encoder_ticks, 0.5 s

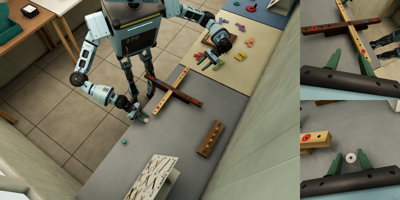R joints 59 48 -69 95 -136 21 15, 565 -184 21, 64 52 -57, 64 -77 1, 42. L joints 43 61 -22 98 -67 83 -73, 435 315 165, -1 -77 -64, -100 1 0, 48. Torso joints 469. Base. Camera 1103 -361 1240, -47 19 -86, 43 90 -4
2723,2598,1259,3129,498,2285,2221,42,2537,2748,1799,3158,1282,2991,1218,48,469,0,0,2048

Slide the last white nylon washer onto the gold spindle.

2720,2589,1259,3117,495,2281,2218,42,2537,2748,1799,3158,1282,2991,1218,48,469,0,0,2048
